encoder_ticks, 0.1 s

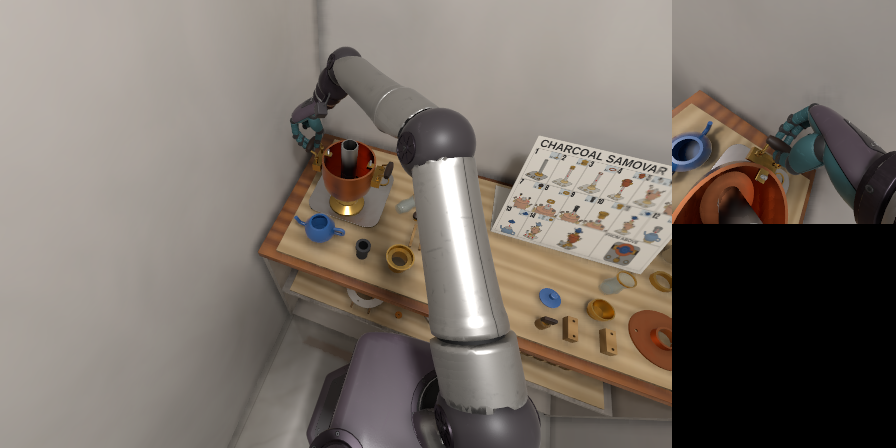R joints -30 64 15 41 15 62 -63, 565 462 245, -4 -13 -99, -6 99 -13, 14, tips 15 31 124, 23 60 125, 5 59 124, -10 43 56, -22 41 51. Torso joints 748. Base. Camera 7 180 857, 48 18 -86, 35 -94 0
1707,2781,2217,2519,2217,2750,1326,14,15,31,124,23,60,125,5,59,124,-10,43,56,-22,41,51,748,0,0,2048

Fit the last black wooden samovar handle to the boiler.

1708,2782,2217,2522,2217,2746,1324,0,15,59,113,22,50,121,5,45,116,-11,42,56,-21,41,51,748,0,0,2048
